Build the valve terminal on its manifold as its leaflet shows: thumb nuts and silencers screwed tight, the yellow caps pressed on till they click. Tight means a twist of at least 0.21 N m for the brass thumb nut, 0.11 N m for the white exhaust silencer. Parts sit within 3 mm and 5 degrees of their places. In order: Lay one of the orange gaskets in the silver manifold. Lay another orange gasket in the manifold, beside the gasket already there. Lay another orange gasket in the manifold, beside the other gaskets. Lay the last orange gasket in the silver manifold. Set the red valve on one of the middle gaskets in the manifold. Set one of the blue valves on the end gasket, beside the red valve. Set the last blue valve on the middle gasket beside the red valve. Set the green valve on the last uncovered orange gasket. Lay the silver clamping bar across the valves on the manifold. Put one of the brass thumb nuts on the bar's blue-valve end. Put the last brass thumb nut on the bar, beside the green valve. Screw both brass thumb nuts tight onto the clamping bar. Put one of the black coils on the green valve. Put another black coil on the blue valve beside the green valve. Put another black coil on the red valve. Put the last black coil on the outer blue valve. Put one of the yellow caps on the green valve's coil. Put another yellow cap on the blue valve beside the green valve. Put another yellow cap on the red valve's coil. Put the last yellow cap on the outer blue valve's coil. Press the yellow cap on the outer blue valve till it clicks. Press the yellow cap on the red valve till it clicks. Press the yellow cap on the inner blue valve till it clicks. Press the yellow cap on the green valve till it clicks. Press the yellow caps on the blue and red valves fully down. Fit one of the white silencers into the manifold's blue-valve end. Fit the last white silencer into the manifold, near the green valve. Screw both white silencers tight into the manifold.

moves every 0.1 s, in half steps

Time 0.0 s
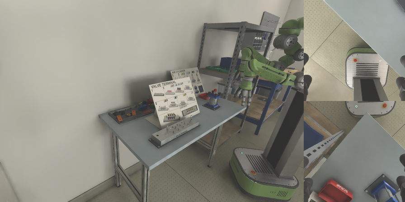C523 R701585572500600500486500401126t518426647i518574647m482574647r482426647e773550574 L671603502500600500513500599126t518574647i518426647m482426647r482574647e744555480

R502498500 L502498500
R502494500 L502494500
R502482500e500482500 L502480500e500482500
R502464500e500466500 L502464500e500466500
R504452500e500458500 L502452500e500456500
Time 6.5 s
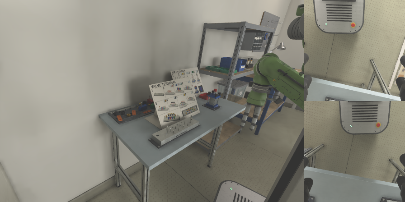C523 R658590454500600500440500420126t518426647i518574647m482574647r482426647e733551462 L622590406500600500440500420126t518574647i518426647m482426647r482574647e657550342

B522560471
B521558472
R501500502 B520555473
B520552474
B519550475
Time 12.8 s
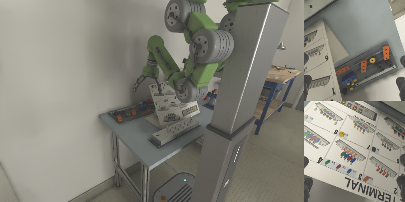C523 R562567503482596521460512409126t518426647i518574647m482574647r482426647e627545457 L499573455488598515402490485126t518574647i518426647m482426647r482574647e541547392

R449462617512454489500 L407478586491556508500
R446476617509454486500 L408490588492556506500
R448490618506454487500 L403502578492558506500
R454500620505454488500 L398510566492558506500
R461508621503456487500 L394518549489556501500
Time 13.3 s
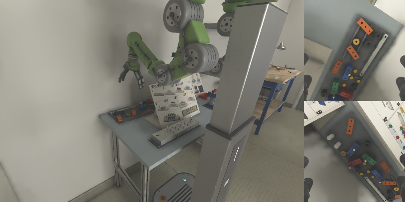C523 R547561538484597518509520402126t518426647i518574647m482574647r482426647e602537476 L470571478491599510411488545126t518574647i518426647m482426647r482574647e521540418

R468514622503454487500 L394522536485554496500
R477530614496448483500 L408520522485544493500
R490548596490446478500 L430516512488534493500
R506556552485454480500 L464508506495518496500
R516554508484466484500 L492500501
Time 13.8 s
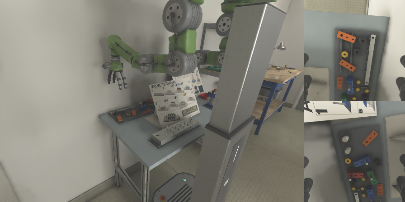C523 R542571565497600504554505416126t518426647i518574647m482574647r482426647e587529500 L448576484501600499433501574126t518574647i518426647m482426647r482574647e503531433

R516534490492480491500 L505498494500500503500
hold
R502498494 L504498498
hold
hold
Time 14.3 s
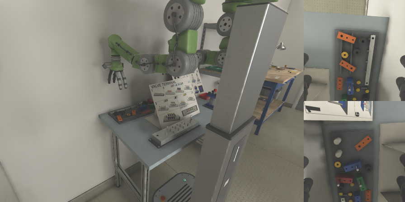C523 R545576563500600500562500421126t518426647i518574647m482574647r482426647e587529501 L448576484500600500433500574126t518574647i518426647m482426647r482574647e503532433

hold
R501468498t500505500i500495500m500495500r500505500 L525514508497482503500t500494500i500506500m500506500r500494500
R510438501t500511500i500489500m500489500r500511500 L551530517494462508500t500489500i500511500m500511500r500489500
R544438516t500512500i500489500m500489500r500511500 L573546525489446509500t500488500i500512500m500512500r500488500
R580456536t500510500i500489500m500489500r500511500e521478518 L588556532484432510500t500491500i500511500m500511500r500489500e519524508
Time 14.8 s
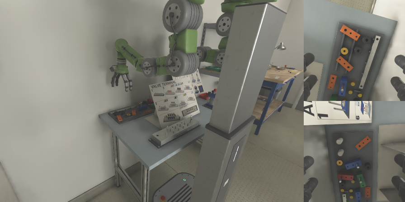C523 R548566565500600501562500421112t518436647i518564647m482564647r482436647e588524502 L457583488496600494416500555112t518564647i518436647m482436647r482564647e509537434

R602484549t500507500i500489500m500489500r500511500 L596562538481424507500t500493500i500511500m500511500r500489500
R613508558t500505500i500489500m500489500r500511500 L597566543479422506500t500495500i500511500m500511500r500489500
R613518558t500505500i500489500m500489500r500511500 L595566543477422502500t500495500i500511500m500511500r500489500
R608516554t500506500i500489500m500489500r500511500 L592566540478422498500t500494500i500511500m500511500r500489500
R592512543t500507500i500489500m500489500r500511500 L588564535481424495500t500493500i500510500m500510500r500490500
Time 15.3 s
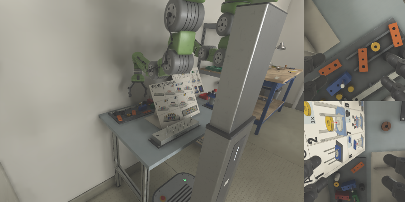C523 R575567579500600500562500421089t518445647i518550647m482550647r482450647e597523508 L481599497502596474400500491089t518555647i518450647m482450647r482550647e513542446

R568508528t500508500i500489500m500489500r500511500 L584560531484428494500t500492500i500504500m500504500r500496500
R537502512t500509500i500489500m500489500r500511500 L570548525488438493500t500491500i500504500m500504500r500496500
Rt500509500i500488500m500489500r500512500 L553536518492452491500t500495500i500501500m500501500r500499500
Rt500509500i500495500m500495500r500505500 L528518508497474495500t500494500i500515498m500515498r500485498
R498498496t500509500i500495500m500495500r500505500 L507504501t500502500i500501500m500501500r500499500
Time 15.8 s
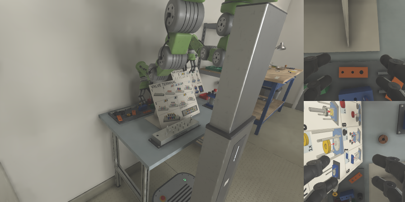C523 R587568585500600500562500421058t518459647i518533647m482533647r482467647e600523511 L501613505524591466421499439068t518544647i518460647m482460647r482540647e513546454

Rt500507500i500499500m500499500r500501500 Lt500497500i500499500m500499500r500501500
Rt500508498i500484496m500484496r500516496
Rt500502500i500498500m500498500r500502500
Rt500504499i500495499m500495499r500505499
R500498494t500502500i500506501m500506501r500494501
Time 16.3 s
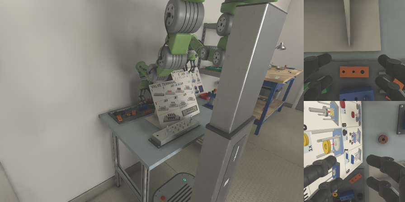C523 R587569585500600500562500421043t518467646i518526646m482526646r482474646e600523511 L501613505524591467421499439066t518541647i518459647m482459647r482541647e513546454

R498496493t500502500 L500498494
hold
hold
R501498496
hold
R500496497 L500496497
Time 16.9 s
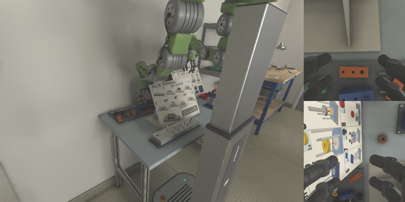C523 R587568585500600500562500421044t518469646i518530646m482530646r482470646e600523510 L501613505525591468421500439066t518541647i518459647m482459647r482541647e513547453

R500492497e500490503 L500492497e499490502
R500488497e499486502 L500490497e499486502
Re500492503 Le499492502
L501498496
hold
